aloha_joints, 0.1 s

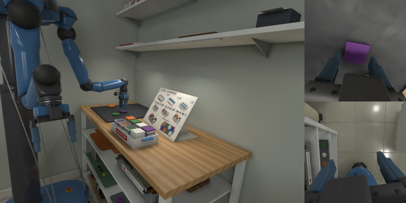R joints 50 -6 128 0 -104 0, 309 -488 966, 20 -24 -95, -76 -65 0, 94. L joints 35 14 85 0 -99 1, 445 469 851, 0 0 -100, 58 -81 -1, 64. Torso joints 739. Base. Camera 563 -1026 1232, 9 97 -20, 99 -8 6
[0.604, 0.247, 1.484, -0.006, -1.730, 0.019, 0.68, 0.870, -0.105, 2.242, -0.003, -1.822, -0.002, 1.00, 0.739, 0.000, 0.000, 0.000]

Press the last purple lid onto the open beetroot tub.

[0.605, 0.250, 1.440, 0.003, -1.691, 0.019, 0.81, 0.870, -0.105, 2.242, -0.003, -1.822, -0.002, 1.00, 0.739, 0.000, 0.000, 0.000]
